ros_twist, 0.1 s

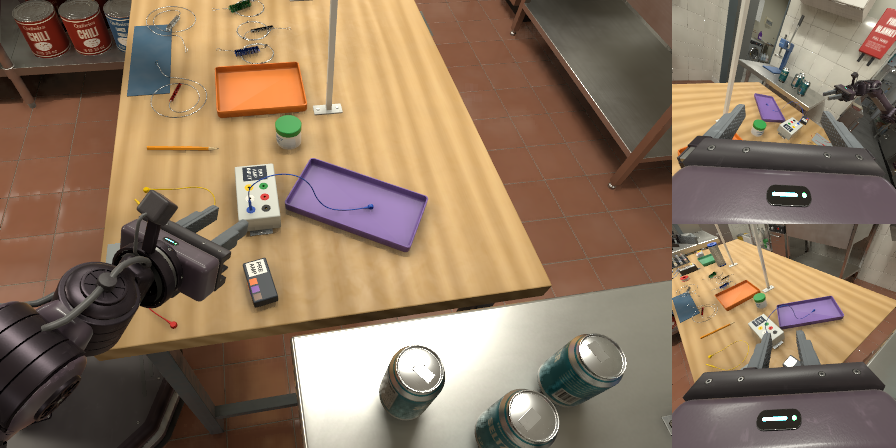R 481 -188 200, 62 63 -46, 70 -71 -2, 35. L 529 311 249, 43 -90 -7, -85 -43 31, 110. Camera 486 -552 701, 22 53 -82, 95 -31 5

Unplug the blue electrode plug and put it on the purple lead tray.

right_twist: {linear: {x: -0.003, y: 0.176, z: -0.156}, angular: {x: -0.27, y: 0.34, z: -0.24}}
right_gripper: {position: 0.035}
left_twist: {linear: {x: 0.000, y: 0.000, z: 0.000}, angular: {x: 0.00, y: 0.00, z: 0.00}}
left_gripper: {position: 0.110}
